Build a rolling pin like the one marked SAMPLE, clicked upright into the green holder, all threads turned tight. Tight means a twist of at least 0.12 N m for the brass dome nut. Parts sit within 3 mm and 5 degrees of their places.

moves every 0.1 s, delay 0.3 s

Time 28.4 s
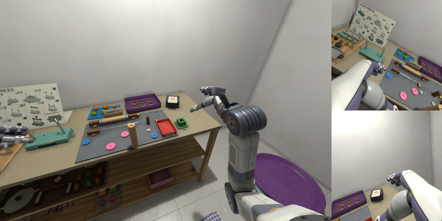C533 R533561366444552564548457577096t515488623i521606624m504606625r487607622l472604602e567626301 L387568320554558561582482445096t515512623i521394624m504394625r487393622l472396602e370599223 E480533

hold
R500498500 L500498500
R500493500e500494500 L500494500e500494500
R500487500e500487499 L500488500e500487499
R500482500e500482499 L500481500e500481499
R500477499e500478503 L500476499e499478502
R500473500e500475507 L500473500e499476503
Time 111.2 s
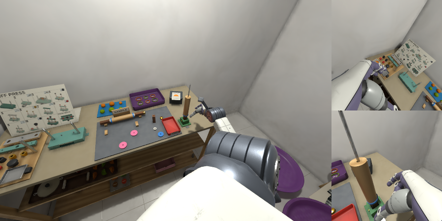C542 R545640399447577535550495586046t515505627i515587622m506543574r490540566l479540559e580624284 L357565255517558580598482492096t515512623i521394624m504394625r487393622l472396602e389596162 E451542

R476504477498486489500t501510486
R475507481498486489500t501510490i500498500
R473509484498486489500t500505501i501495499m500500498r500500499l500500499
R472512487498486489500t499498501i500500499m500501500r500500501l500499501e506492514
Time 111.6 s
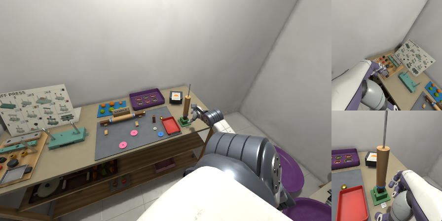C542 R536641388455586523531491595039t515508621i516579609m506543574r490540566l479540559e586621280 L357565255517558580598482492096t515512623i521394624m504394625r487393622l472396602e389596162 E451542

R470514490499486489500t500501493i500502500m500500501r500500501e504494519
R469517494498485489500t499503494i500499499m500499500r500500499l501500500e500497524
R468520497498486489500t500499496i500501500m500499500r500500499l500501500e495499528
R467521501498486489500t499500499i500498499e491500532
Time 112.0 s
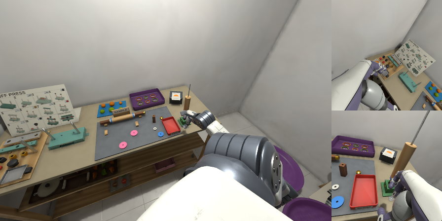C542 R525646381466593513509490599032t516514616i516577607m506544574r490540566l479539559e588618283 L357565255517558580598482492096t515512623i521394624m504394625r487393622l472396602e389596162 E451542

R465524504498486489500t501500497i500502500m500501500r500500501e486502534
R464527507499486489500
R464528509499486489500l500499500
R467525510499488490500t500500499
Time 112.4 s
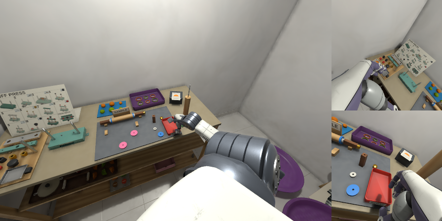C542 R511655379481598505486493599030t515515609i516577607m506543574r490540566l479540560e586617295 L357565255517558580598482492096t515512623i521394624m504394625r487393622l472396602e389596162 E451542

R472521509499490492500
R480515506499493495500
R489509503499496497500
R495504501500498499500
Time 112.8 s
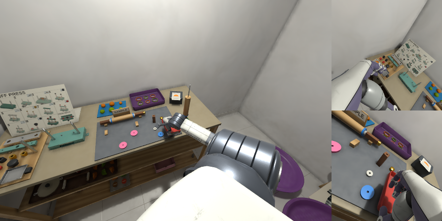C542 R497666383496600501467498594031t516516607i516578607m506544574r490540566l478539560e577619309 L357565255517558580598482492096t515512623i521394624m504394625r487393622l472396602e389596162 E451542

hold
hold
hold
R497504498
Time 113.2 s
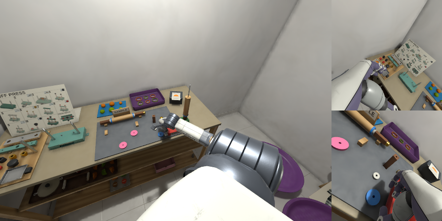C542 R493670384500600500462500592030t516516607i516578607m506544574r490540566l478539560e571620314 L357565255517558580598482492096t515512623i521394624m504394625r487393622l472396602e389596162 E451542

R494509496
R492514495
R491517496
R493517497
R497515498499500500500
